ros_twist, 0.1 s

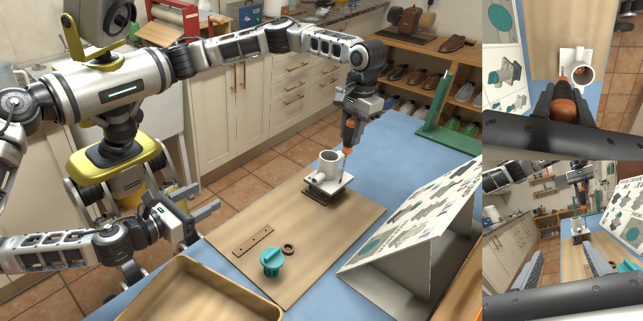R 422 -4 989, 0 100 -6, 100 0 1, 65. L 537 379 1027, 0 0 -100, -98 21 0, 29. Base. Camera 881 -318 1494, -59 55 -60, 69 73 -1

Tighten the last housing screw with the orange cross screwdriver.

right_twist: {linear: {x: 0.000, y: 0.000, z: 0.000}, angular: {x: 0.00, y: 0.00, z: 0.00}}
right_gripper: {position: 0.065}
left_twist: {linear: {x: 0.000, y: 0.000, z: 0.010}, angular: {x: 0.00, y: 0.01, z: -2.11}}
left_gripper: {position: 0.019}
cmd_vel: {linear: {x: 0.000, y: 0.000}, angular: {z: 0.00}}
